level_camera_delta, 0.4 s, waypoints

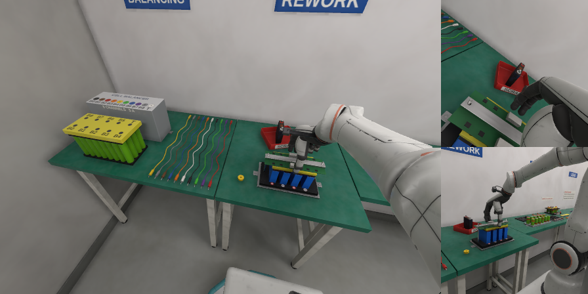R 296 492 479, -1 100 0, 23 0 97, 95, tips 22 8 177, 33 124 178, 9 124 178, -14 57 94, -31 57 83. Base. Camera 626, 0 67 74, 100 0 0

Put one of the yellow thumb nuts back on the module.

R480470500500500499495t500505500i500496500m500496500r500500500l501498501 B500500500
